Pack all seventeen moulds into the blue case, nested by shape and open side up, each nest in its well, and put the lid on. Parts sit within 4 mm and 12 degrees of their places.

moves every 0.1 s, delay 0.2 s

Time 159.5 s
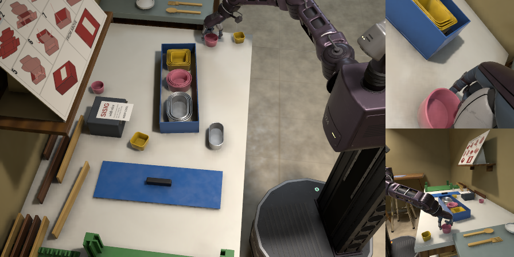C552 R521790592501600500401501486035t513507605i513574606m505537562r492533555l482533549e595726561

R492475482500501500500t501520497i501481498m500500497r500500498l501501498
R488469474r500500498
R485467468500502500500m500500497r500500498l500500498
R482472465r500500498l500500498
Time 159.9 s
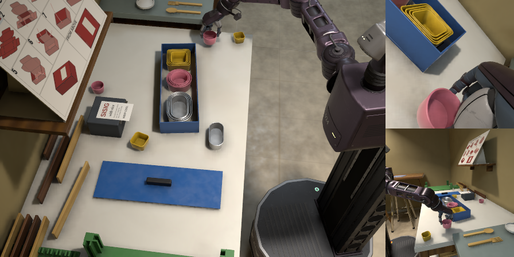C552 R518782587500600500401500487032t513510605i513573606m505537558r492533552l483533547e598724561

R481480463500502500500
R479490459500502500500m500500498r500500498l500500498
R477496455500502501500
R475499452500502501500
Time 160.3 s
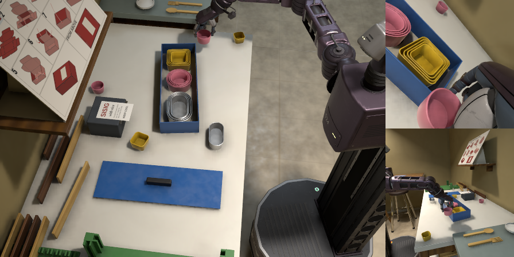C552 R511771572501600500400501490032t513510605i513573606m505537555r492533550l482534545e597723561

R476499452499502500500m500501499r499501499l500501499
R477500453499502500500
R477501455500502500500
R479502459500502500500
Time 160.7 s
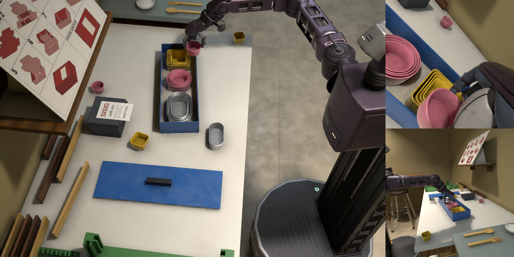C552 R500771553500600500400500493033t513510605i513573606m505537554r492534548l482534543e588725559

R482503463500502501500m500500499r500501499l500501500
R486504470500502501500
R489504477
R493503484e488496495
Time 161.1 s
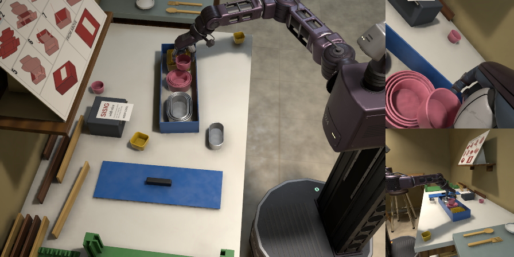C552 R491772536500600500400500496033t513510605i513573606m505538553r491535548l482535543e579728555

R496501490
R499499496500501500500
R500500498
hold
